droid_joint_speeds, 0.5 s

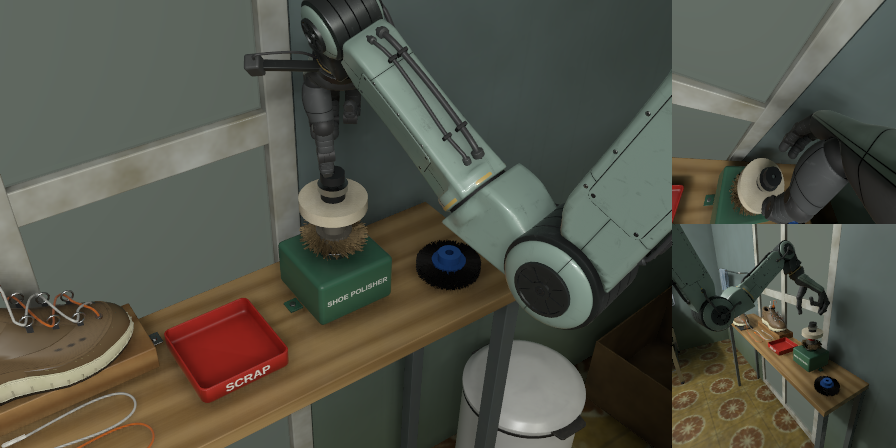R joints -10 16 109 -24 -96 35, 633 28 273, 0 1 -100, 84 -55 -1, 71, tips 19 11 149, 31 101 150, 8 101 150, -13 49 80. Torso joints 787. Camera -111 525 827, 65 -45 -61, -58 -82 -2

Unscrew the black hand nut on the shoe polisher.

[0.04, -0.01, -0.03, 0.01, 0.04, 0.00, 0.38, 0.000, 0.000, 0.000, 0.000, 0.000, 0.000, 0.000, 0.000, 0.000, 0.000, 0.000, 0.000, 0.000]
